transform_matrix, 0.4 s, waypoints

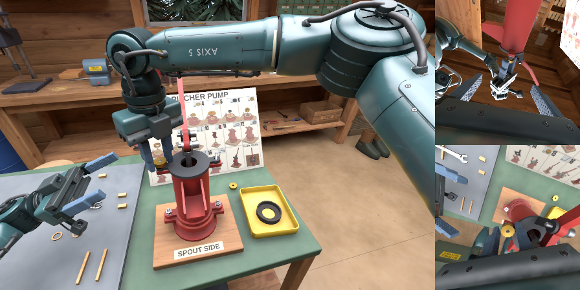R 458 37 245, 0 -1 -100, 55 -83 1, 32. L 458 149 226, 0 -91 41, 100 0 0, 104. Base. Head -11 34. Camera 116 -18 507, 81 -16 -57, -20 -98 0
right matrix: 0.832 0.555 0.002 0.458 0.555 -0.832 -0.007 0.037 -0.002 0.006 -1.000 0.245; gripper: 0.032
left matrix: 0.001 1.000 -0.004 0.458 -0.406 -0.004 -0.914 0.149 -0.914 0.002 0.406 0.226; gripper: 0.104
base: 0.000 0.000 0.000
head: -0.199 0.601

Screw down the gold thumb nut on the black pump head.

right matrix: 0.073 0.997 0.000 0.458 0.997 -0.073 -0.004 0.037 -0.004 0.000 -1.000 0.245
head: -0.198 0.601
